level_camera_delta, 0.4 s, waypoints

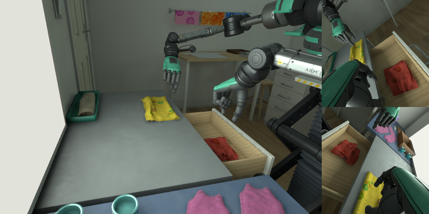R 61 265 849, -9 100 -1, 12 0 -99, 30, tips 15 16 124, 15 78 125, 6 44 74, -10 40 66, -22 39 59. L 221 257 562, 0 100 0, 33 0 -94, 26, tips 15 -19 124, 15 -75 126, 7 -43 74, -10 -40 66, -22 -39 60. Base. Camera 1089, 1 39 92, 100 -2 0

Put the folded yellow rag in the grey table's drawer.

R447525505500488507501t500500500i500500500m500500500r500500500l500500500 L500500500500500500499t500500500i500500500m500500500r500500500l500500500 B500500500
